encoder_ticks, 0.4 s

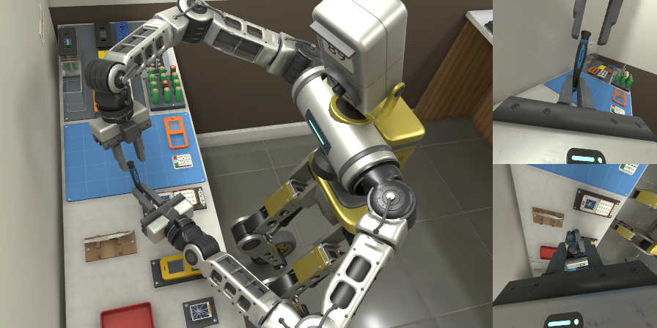R joints 111 22 -100 68 -58 89 -67, 511 -80 225, -10 24 -97, -92 -38 0, 34. L joints 63 38 -82 102 -139 -4 -155, 503 -47 147, 42 -91 -3, -91 -42 0, 10. Torso joints 349. Base. Camera 572 534 1006, -30 -54 -78, -93 34 12
3308,2303,906,2824,1393,3066,1285,34,2759,2478,1110,3204,469,2007,288,10,349,0,0,2048

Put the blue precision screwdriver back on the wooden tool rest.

3367,2432,816,3071,1298,3014,1600,34,2729,2477,1161,3229,478,2106,294,0,349,0,0,2048
